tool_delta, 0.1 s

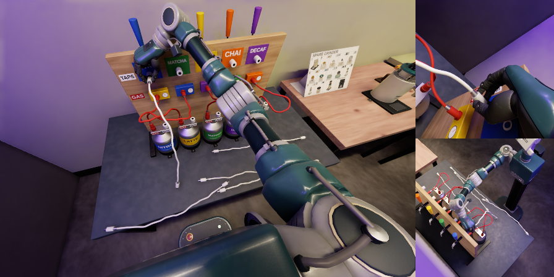R -235 327 516, -23 97 12, -93 -18 -33, 10, tips 23 36 123, 25 63 126, 7 59 125, -10 43 55, -22 42 51. Base. Head -16 56. Camera 721, 0 83 56, 100 0 0

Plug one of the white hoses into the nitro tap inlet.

R494496503501499501490t496526489i496484494m498486493r500500500l500500500 B500500500
